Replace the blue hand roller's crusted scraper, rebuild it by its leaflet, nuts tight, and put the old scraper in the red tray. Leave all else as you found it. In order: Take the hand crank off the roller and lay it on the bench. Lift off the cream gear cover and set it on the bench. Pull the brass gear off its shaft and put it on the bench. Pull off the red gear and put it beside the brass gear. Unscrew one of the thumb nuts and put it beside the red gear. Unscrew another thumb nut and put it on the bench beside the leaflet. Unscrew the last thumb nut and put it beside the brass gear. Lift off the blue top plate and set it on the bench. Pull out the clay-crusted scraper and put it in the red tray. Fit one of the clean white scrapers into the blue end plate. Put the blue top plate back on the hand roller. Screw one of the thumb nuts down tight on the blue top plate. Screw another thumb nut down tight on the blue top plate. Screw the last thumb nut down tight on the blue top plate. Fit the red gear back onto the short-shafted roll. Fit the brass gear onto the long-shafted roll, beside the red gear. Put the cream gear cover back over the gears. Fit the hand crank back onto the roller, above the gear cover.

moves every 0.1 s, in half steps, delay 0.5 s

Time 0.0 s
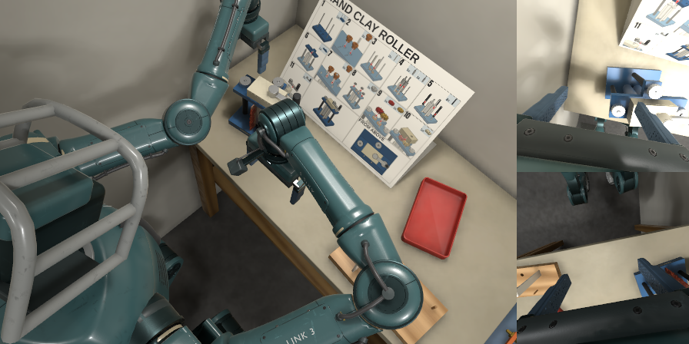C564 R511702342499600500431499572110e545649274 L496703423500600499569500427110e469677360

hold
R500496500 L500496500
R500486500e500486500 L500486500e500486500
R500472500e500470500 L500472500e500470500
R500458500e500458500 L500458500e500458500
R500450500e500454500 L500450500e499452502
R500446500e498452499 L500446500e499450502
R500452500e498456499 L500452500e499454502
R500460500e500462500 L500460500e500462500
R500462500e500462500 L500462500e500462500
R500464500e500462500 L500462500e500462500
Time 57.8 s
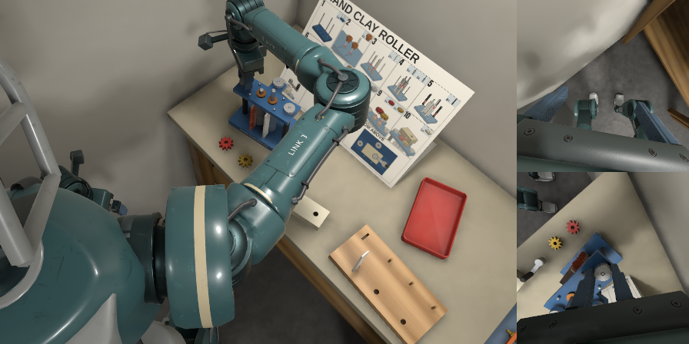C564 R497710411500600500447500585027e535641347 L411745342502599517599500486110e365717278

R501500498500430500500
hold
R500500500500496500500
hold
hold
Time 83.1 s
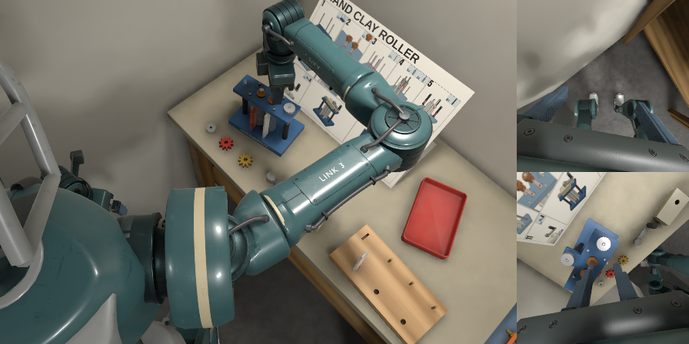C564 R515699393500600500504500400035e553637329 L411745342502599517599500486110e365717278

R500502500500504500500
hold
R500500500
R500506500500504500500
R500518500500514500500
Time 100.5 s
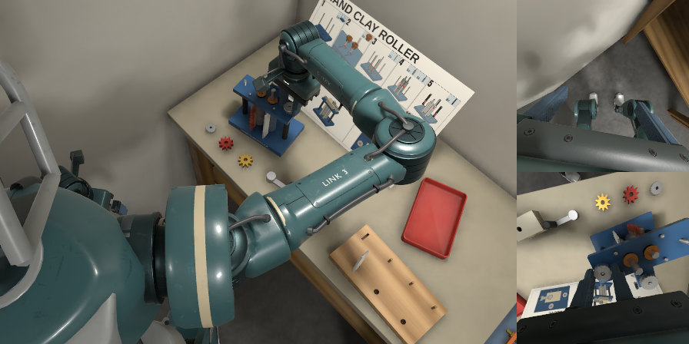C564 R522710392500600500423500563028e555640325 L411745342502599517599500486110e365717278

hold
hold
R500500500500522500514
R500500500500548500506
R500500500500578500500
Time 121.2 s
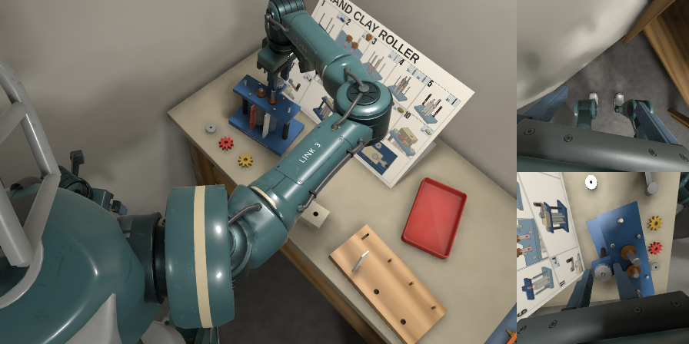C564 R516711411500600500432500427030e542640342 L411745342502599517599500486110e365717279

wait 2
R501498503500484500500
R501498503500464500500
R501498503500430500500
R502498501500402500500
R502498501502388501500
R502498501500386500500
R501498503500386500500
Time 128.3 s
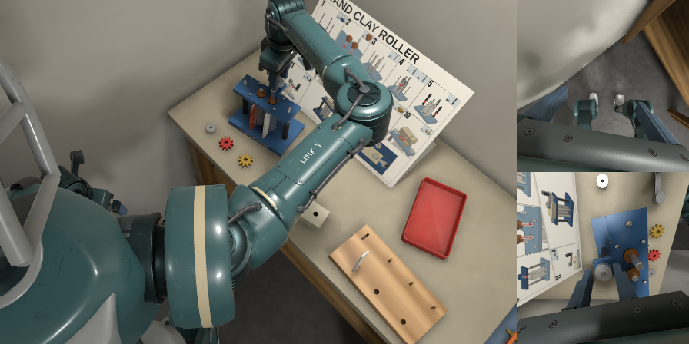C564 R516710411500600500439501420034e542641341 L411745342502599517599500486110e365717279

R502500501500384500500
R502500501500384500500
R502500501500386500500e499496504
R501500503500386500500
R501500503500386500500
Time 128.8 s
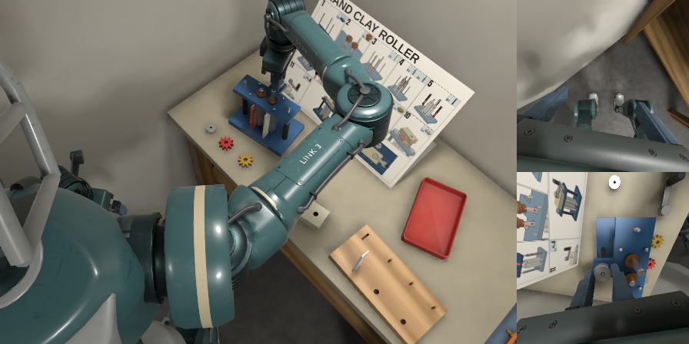C564 R516710411500600500479500402028e543641341 L411745341502599517599500486110e365717279

R501500503501386498500
R501500503501386498500
R501500503500384500500
R501500503500384500500
R501500503500386500500
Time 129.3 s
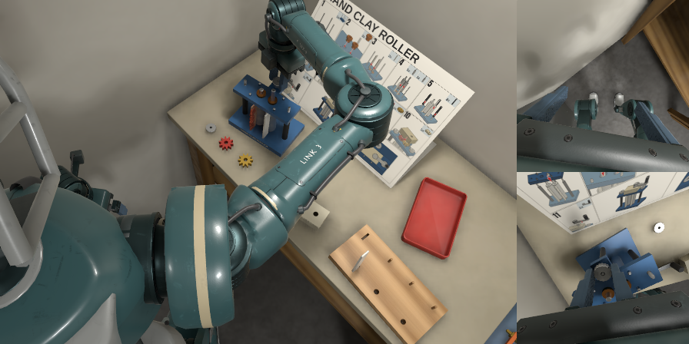C564 R516710411500600500574500433028e543641341 L411745341502599517599500486110e365717279

R501500503500386500500e501492498
R501500503500384500500
R501500503500384500500
R501500503500384500500
R501500503500386500500
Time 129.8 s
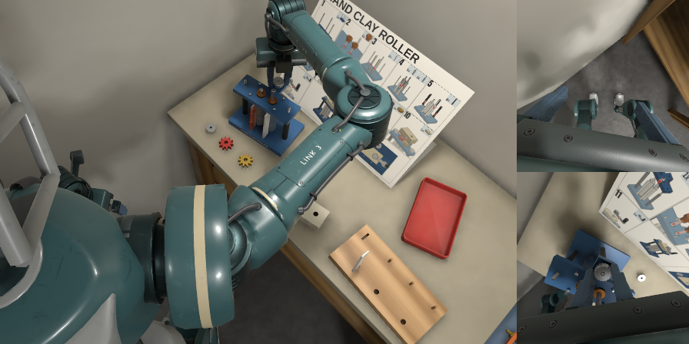C564 R516710411500600500598500519028e543642341 L411745341502599517599500486110e365717279

R501500503500386500500
R501500503500386500500
R501500503500386500500
R501500503500384500500
R502500501500384500500e499494502
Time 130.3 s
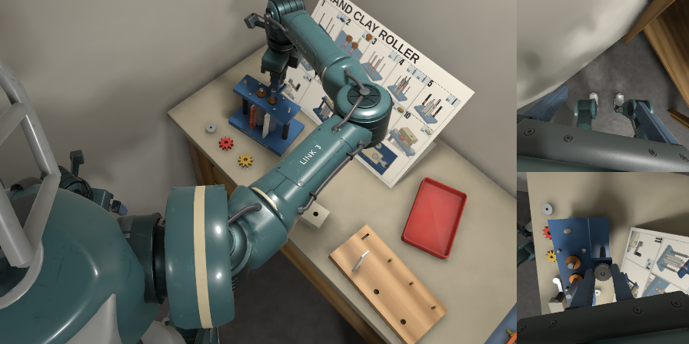C564 R516710411500600500534500594028e543642341 L411745341502599517599500486110e365717279

R502500501500386500500
R501500503500386500500
R501500503500392500500
R501500503500430500500
hold
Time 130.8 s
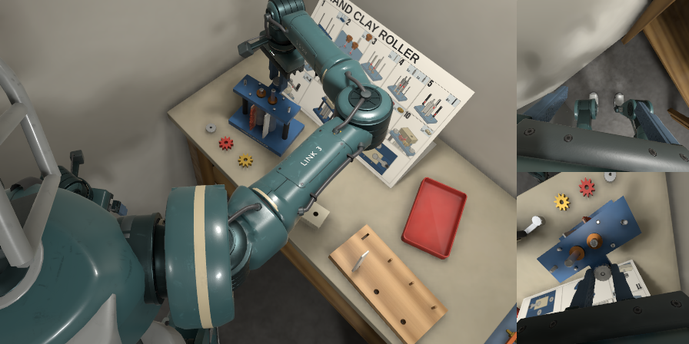C564 R516710411500600500437500577028e543643341 L411745341502599517599500486110e365717279

hold
hold
R500500500500500500500
hold
hold
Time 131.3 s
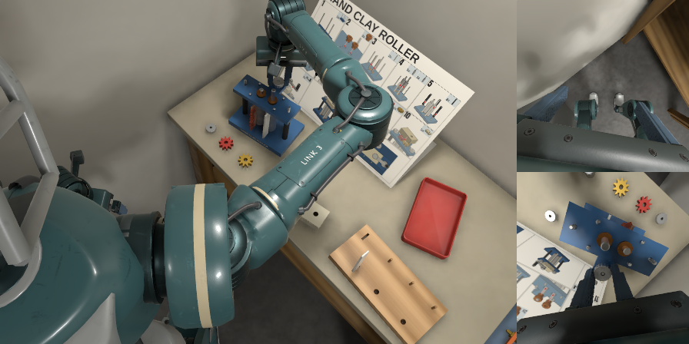C564 R516710411500600500400500496028e543642341 L411745341502599517599500486110e365716278

hold
R502500501500524500514
R502500501500548500506
R502500501500578500500
R500500500500598500500
R500500500500608500500
R498500499500610500500
R498500499500610500500
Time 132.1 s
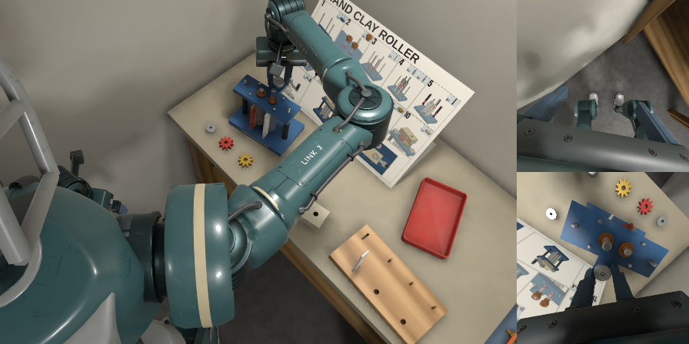C564 R516710411500600500400500501028e543642341 L411745342502599517599500486110e365716278

R500500500500610500500e500494500
R500500500500610500500
R499500502500610500500
R500500500500610500500
R500500500501612498500
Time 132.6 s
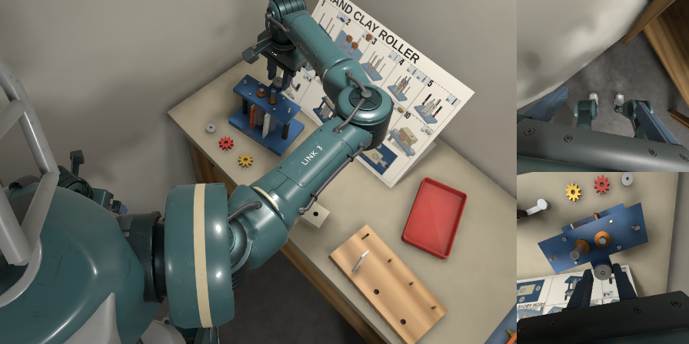C564 R516710411500600500443500582034e543643341 L411745342502599517599500486110e365716278

R500500500501610498500
R498500499502610501500
R500500500502610501500
R500500500500610500500e501494498
R500500500500610500500
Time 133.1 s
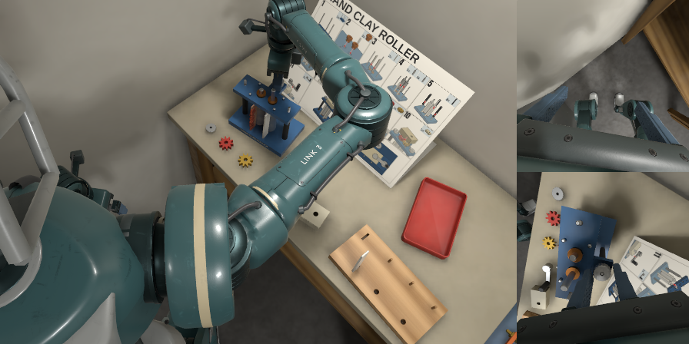C564 R517710411500600500537500593034e543642341 L411745342502599517599500486110e365716278

R500500500500612500500
R500500500500612500500
R502500501500610500500
R500500500500610500500
R500500500500610500500e500494500
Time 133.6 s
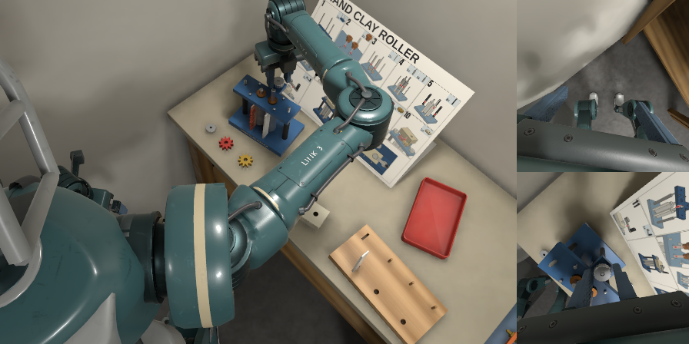C564 R516710411500600500598500519034e543642341 L411745341502599517599500486110e365716278

R500500500500610500500
R500500500500610500500
R500500500500610500500
R500500500500610500500
R500500500500610500500
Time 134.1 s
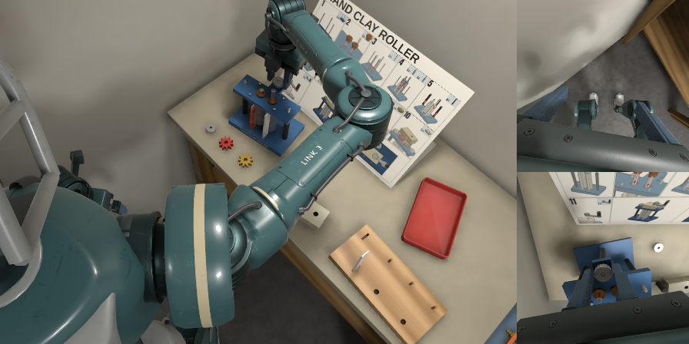C564 R516710411500600500569500428034e543642341 L411745342502599517599500486110e365716278

R500500500500606500500
R500500500500582500500
R500500500500550500490
R500500500500510500500
R500500500500474500500e500492500
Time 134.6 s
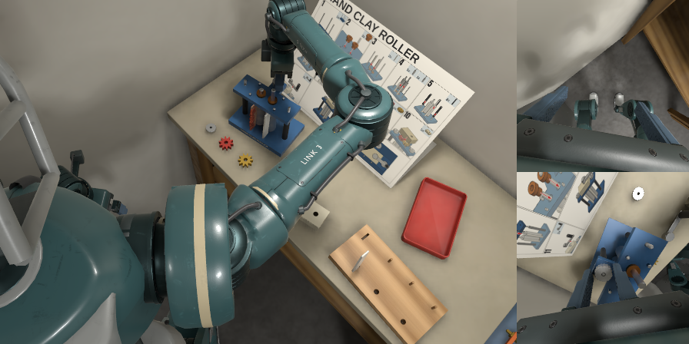C564 R516710411500600500477500403034e543642341 L411745342502599517599500486110e365716278

R502500501500432500500
R502500501501402498500
R502500501501388498494
R502500501500384500500
R501500503500384500500
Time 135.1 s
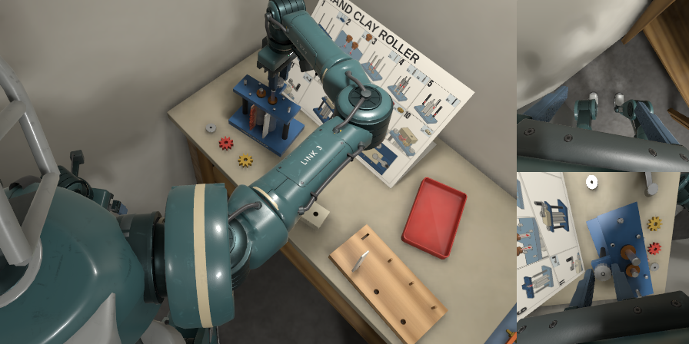C564 R516710411500600500436500423028e543642341 L411745341502599517599500486110e365716278

R501500503500386500500
R501500503500386500500
R502500501500386500500
R502500501500386500500e500494500
R501500503500384500500
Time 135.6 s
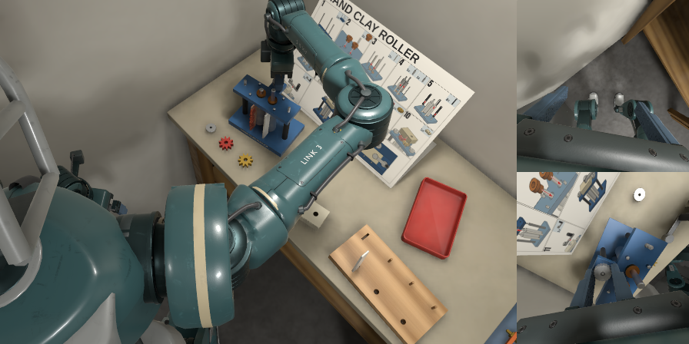C564 R516710411500600500521500402028e543642341 L411745341502599517599500486110e365716278

R501500503500384500500
R501500503500386500500
R501500503502386501500
R501500503502386501500
R501500503500386500500
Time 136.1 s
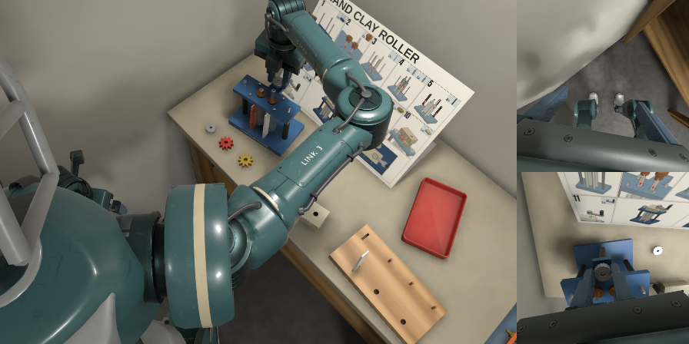C564 R516710411500600500591500458028e543642341 L411745342502599517599500486110e365716278

R501500503500386500500
R501500503500384500500e501494498
R501500503500384500500
R501500503500386500500
R501500503500386500500
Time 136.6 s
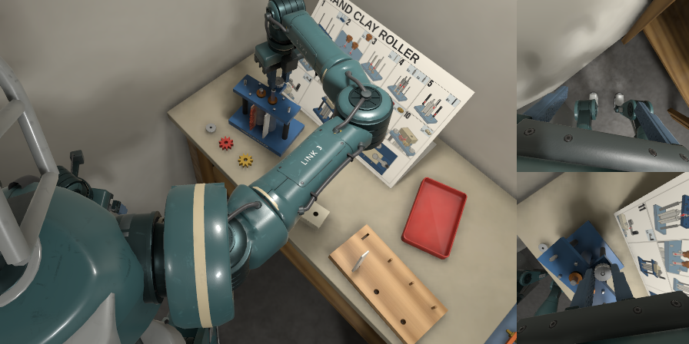C564 R516710411500600500576500565028e543643341 L411745341502599517599500486110e365716278

R501500503500386500500
R501500503500384500500
R502500501500384500500
R502500501500384500500e499494502
R501500503500386500500
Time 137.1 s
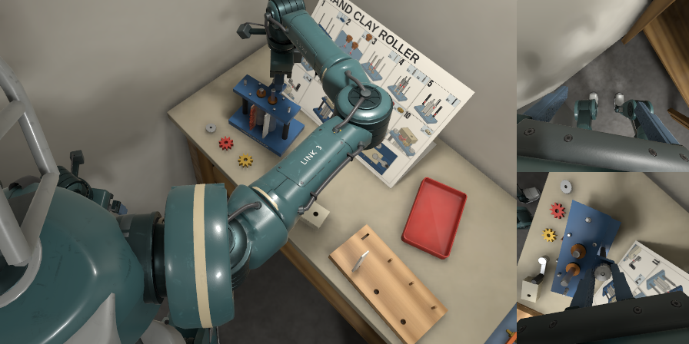C564 R516710411500600500494500600028e543642341 L411745341502599517599500486110e365716278

R501500503500394500500
R501500503500432500500
R502500501500472500500
hold
hold
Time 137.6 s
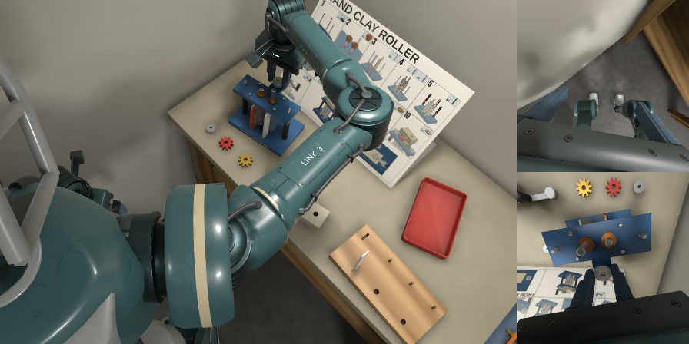C564 R516710411500600500407500536028e543642341 L411744342502599517599500486110e365716278

R501500503500524500515
R501500503503548499506
R500500500502578501500
R499500497500598500500
R498500499500608500500
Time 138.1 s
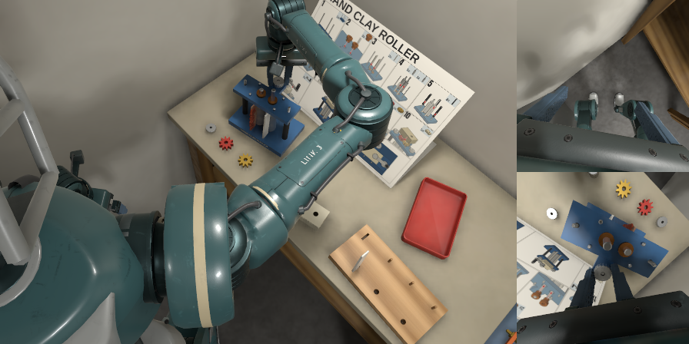C564 R516710411500600500400500495028e543642341 L411745342502599517599500486110e365716278

R500500500500610500500
R500500500500610500500e501494498
R500500500500610500500
R499500502500610500500
R500500500500612500500
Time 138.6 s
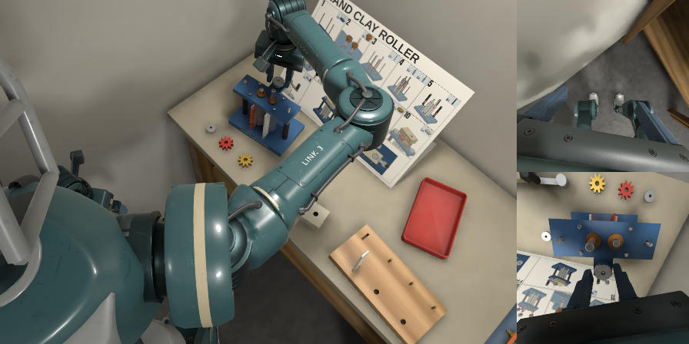C564 R517710411500600500415500553034e543643341 L411745341502599517599500486110e365716278

R500500500502612501500
R500500500502610501500
R500500500500610500500
R500500500500610500500e500494500
R500500500500610500500
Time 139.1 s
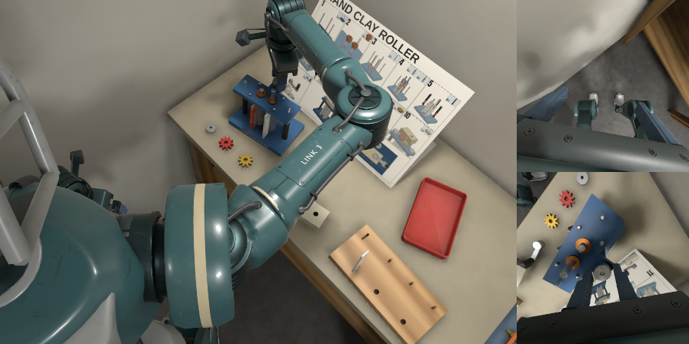C564 R516710411500600500488500599034e543642341 L411745341502599517599500486110e365716278

R500500500500610500500
R500500500500612500500
R500500500500610500500
R500500500500610500500
R500500500500610500500e500494500
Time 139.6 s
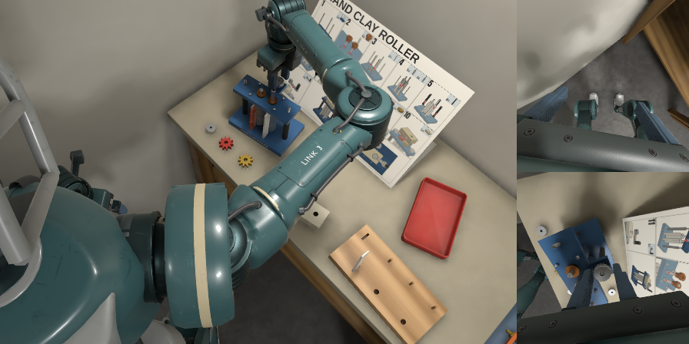C564 R516710411500600500583500556034e543642341 L411745342502599517599500486110e365716278

R500500500500610500500
R498498499500610500500
R498500499500612500500
R500500500500612500500
R502500501500610500500
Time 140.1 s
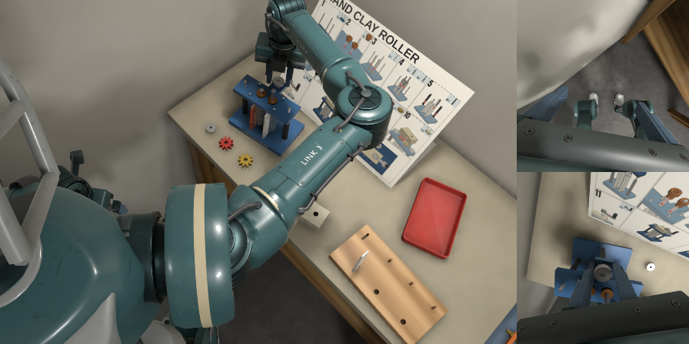C564 R517710411500600500592500460034e543642341 L411745342502599517599500486110e365716278

R502500501500610500500
R500500500500610500500
R500500500500606500500e499494502
R500500500500582500500
R500500500500550500490
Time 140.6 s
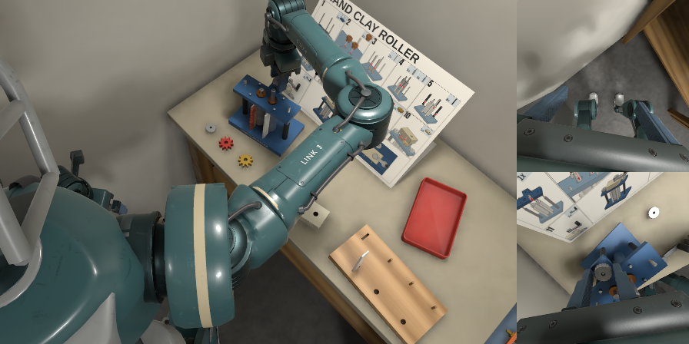C564 R516710411500600500516500401034e543642341 L411745342502599517599500486110e365716278

R498500499500510500500
R500500500500472500500
R502500501500432500500
R502500501500402500500
R502500501500388500494
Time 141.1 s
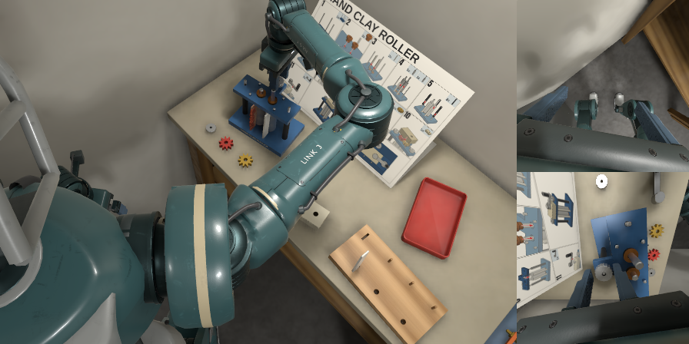C564 R517710411500600500436500424034e543641341 L411745341502599517599500486110e365716278

R502500501500386500500
R502500501500384500500
R502500501501384498500e499494502
R501500503501386498500
R501500503500386500500
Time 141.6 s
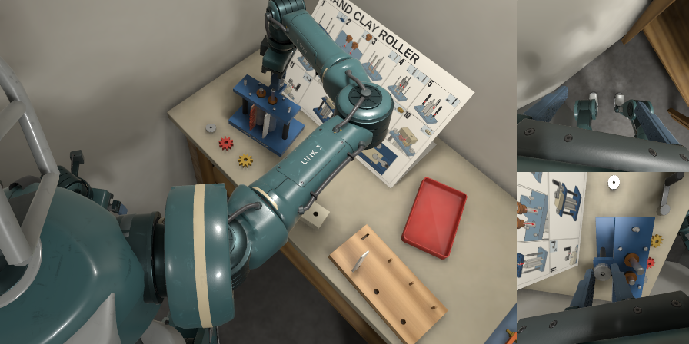C564 R516710411500600500479500402028e543642341 L411745342502599517599500486110e365716278

R501500503500386500500
R501500503500384500500
R501500503500384500500
R501500503500386500500
R501500503502386501500
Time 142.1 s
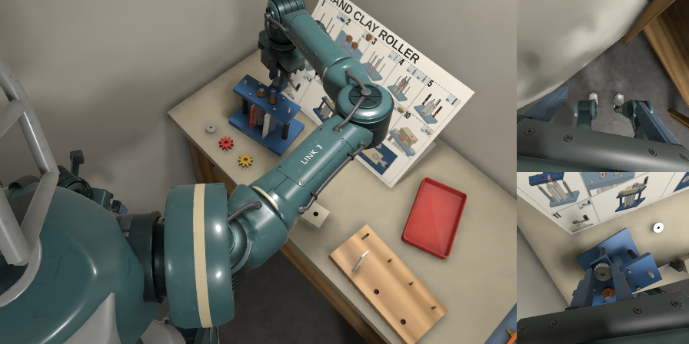C564 R516710411500600500573500432028e543642341 L411745342502599517599500486110e365716278

R501500503502386501500e503494497
R501500503500384500500 Le500500500
R501500503500384500500
R501500503500386500500
R501500503502386501500
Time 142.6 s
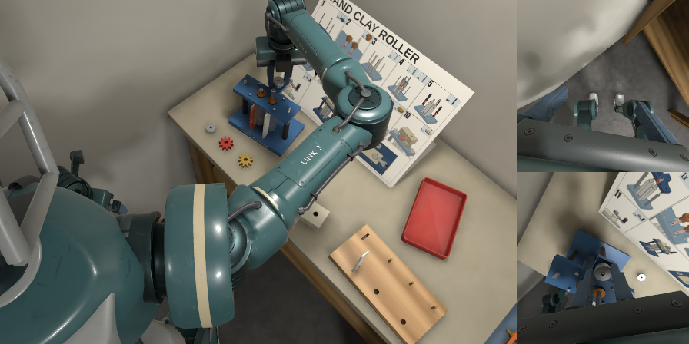C564 R516710411500600500598500518028e543642341 L411745341502599517599500486110e365716278

R501500503500384500500
R501500503500384500500
R501500503500386500500
R501500503500386500500
R501500503500386500500
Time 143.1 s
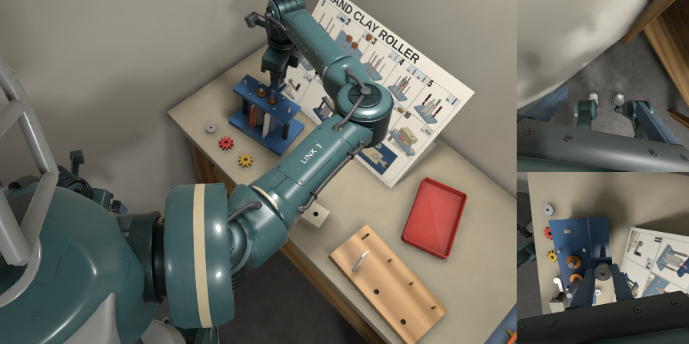C564 R516710411500600500535500594028e543641341 L411745341502599517599500486110e365716278

R502500501500384500500
R502500501500384500500
R501500503500392500500
R501500503502432501500
R501500503502474501500
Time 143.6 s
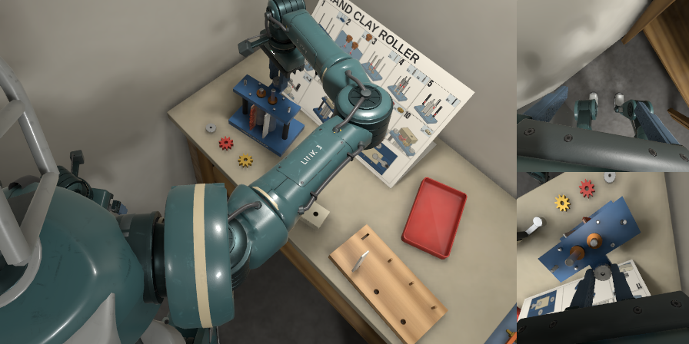C564 R516710411500600500429500571028e543642341 L411745341502599517599500486110e365716278

hold
hold
R500500500500500500500
hold
hold
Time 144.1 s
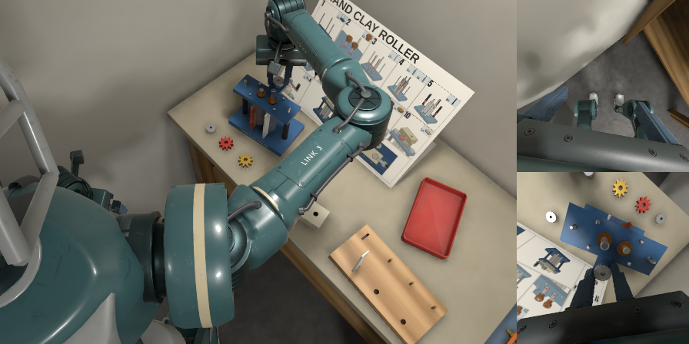C564 R516710411500600500400500497028e543643341 L411745341502599517599500486110e365716278

hold
R502500501500524500515
R502500501500550500506
R500500500500580500500
R500500500500600500500
R499500502500612500500
R499500502500614500500
R498500499500614500500
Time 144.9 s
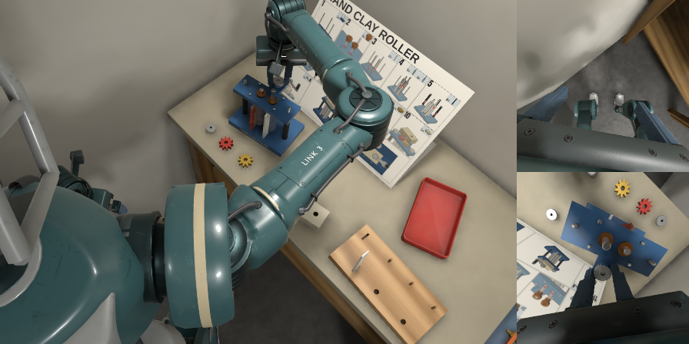C564 R517710411500600500400500507034e543643341 L411745342502599517599500486110e365716278

R501500498501614498500
R500500500501614498500e500494500
R500500500502614501500
R500500500502614501500
R500500500500616500500
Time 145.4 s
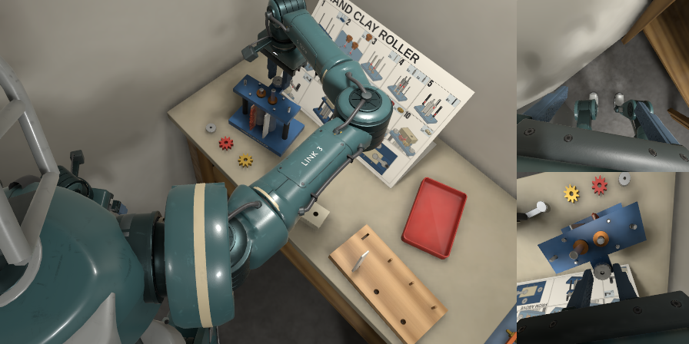C564 R516710411500600500446500584034e543644341 L411745342502599517599500486110e365716278

R500500500500616500500
R500500500500614500500
R500500500500614500500
R500500500500614500500e501494498
R500500500500614500500
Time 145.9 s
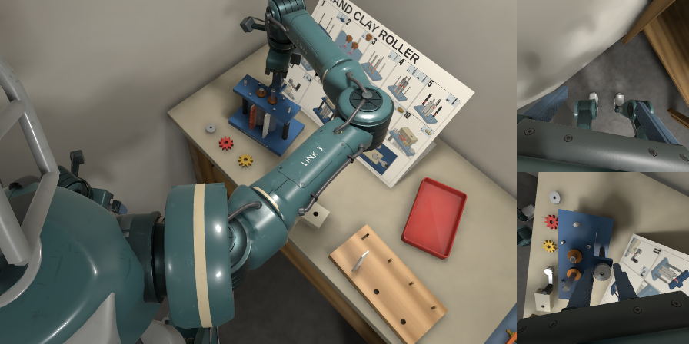C564 R517710411500600500544500590034e543643341 L411745341502599517599500486110e365716278

R500500500502614501500
R500500500500614500500
R500500500500614500500
R500500500500614500500
R500500500500610500500
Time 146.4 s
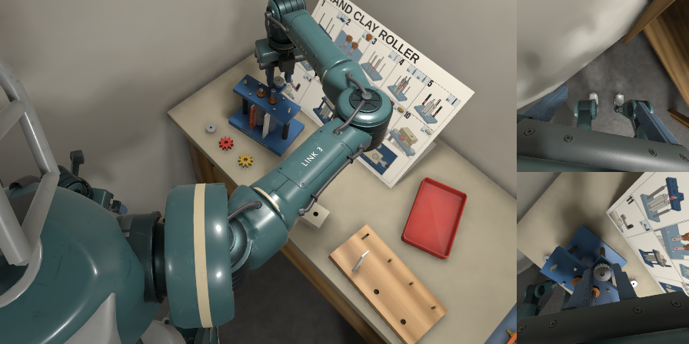C564 R516710411500600500598500518034e543643341 L411745342502599517599500486110e365716278

R500500500500584500500
R500500500500552500490
R500500500500512500500e499492502
R500500500500476500500
R499500502500436500500
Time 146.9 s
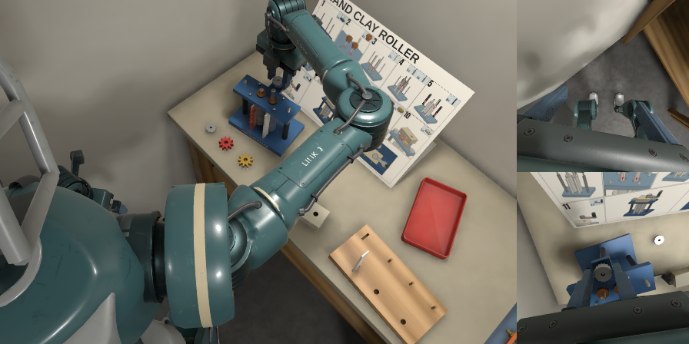C564 R516710411500600500559500419034e543644341 L411745342502599517599500486110e365716278

R500500500500406500500
R500500500500392500497
R500500500500392500497
R500500500500392500500
R500500500500390500500
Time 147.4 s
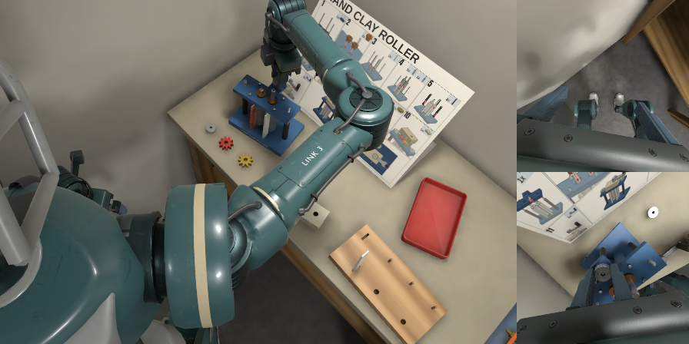C564 R517710411500600500538500407026e543643341 L411745341502599517599500486110e365716278

R500500500500390500500
R500500500500390500500
R502500501500392500500e500494500
R502500501500392500500
R502500501500390500500
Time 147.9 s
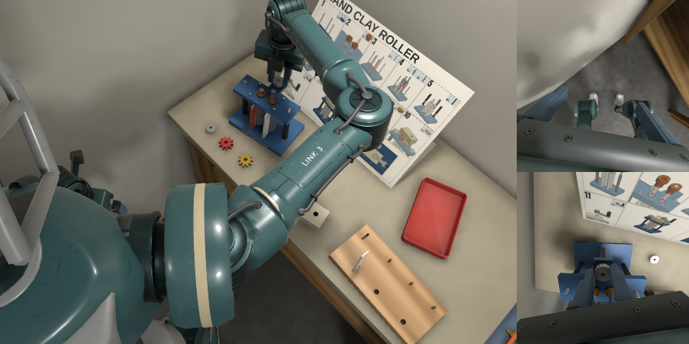C564 R516710411500600500599500483026e543643341 L411745342502599517599500486110e365716278

R502500501500390500500
R502500501500392500500
R502500501500392500500
R504500501500390500500
R504500501500390500500
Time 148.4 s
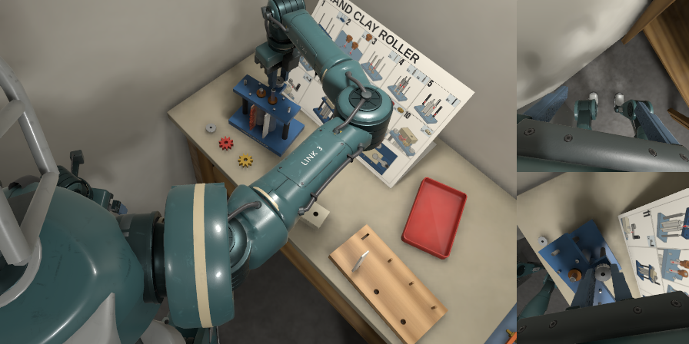C564 R516709411500600500575500566026e543643341 L411745342502599517599500486110e365716278

R504500501500390500500e499494502
R504500501501392498500
R503500503501392498500
R501500503500392500500
R501500503500390500500
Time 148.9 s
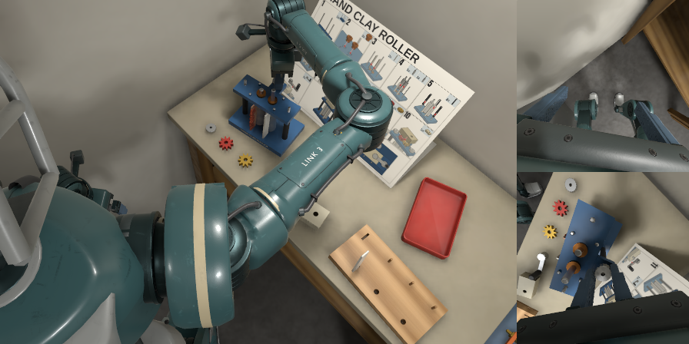C564 R516709411500600500477500597026e543644341 L411745341502599517599500486110e365716278

R501500503500398500500
R501500503500434500500
hold
hold
hold
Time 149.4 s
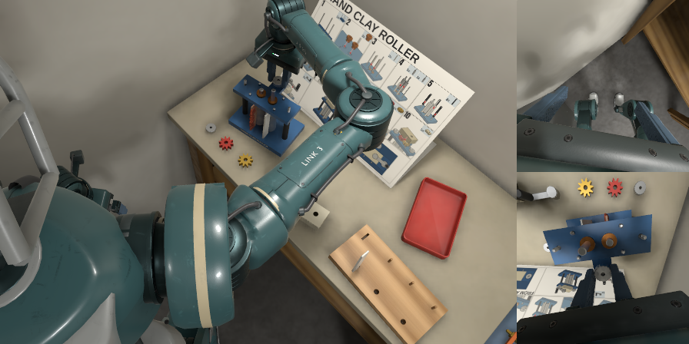C564 R516709411500600500406500535026e543643341 L411745341502599517599500486110e365716278

R501496503
hold
R501496503
R501496503
hold
hold
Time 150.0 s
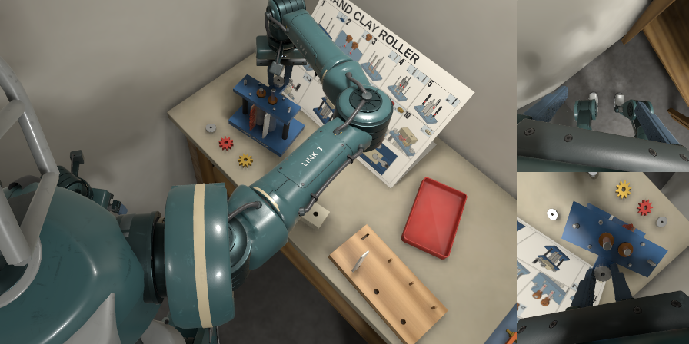C564 R516709411500600500400500496026e543643341 L411745341502599517599500486110e365716278

R501492503
R501486503
R501478503
R501476503
R501482503
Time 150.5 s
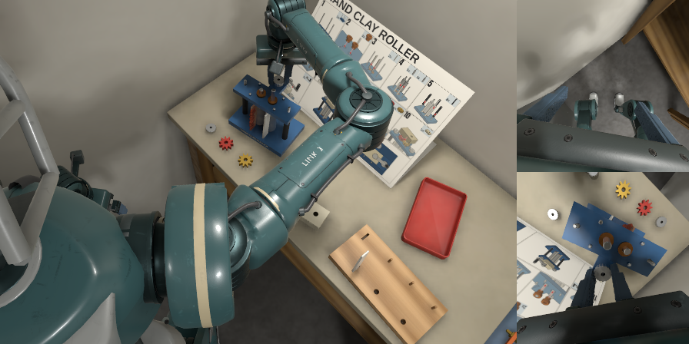C564 R516709411500600500400500496026e543643341 L411745342502599517599500486110e365716278

hold
hold
hold
R498478495500508500500
R496458488500518500500
